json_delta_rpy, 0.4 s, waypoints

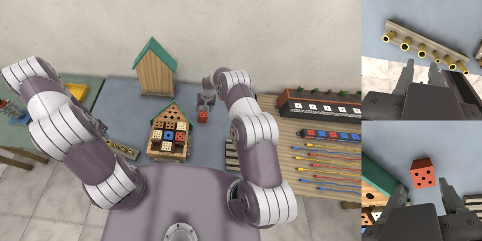R 549 -68 946, 0 0 -100, 9 -100 0, 65. L 300 438 979, 0 0 -100, 0 -100 0, 30. Base. Camera 9 9 1756, 49 5 -87, 11 -99 0

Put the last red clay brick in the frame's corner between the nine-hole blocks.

{"right": {"position": {"x": 2.2, "y": -4.8, "z": -50.1}, "rotation": {"roll": -0.2, "pitch": 0.1, "yaw": 0.3}}, "left": {"position": {"x": -0.2, "y": 0.5, "z": -0.2}}, "base": {"forward": 0.0, "left": 0.1, "turn_left": 0.0}}
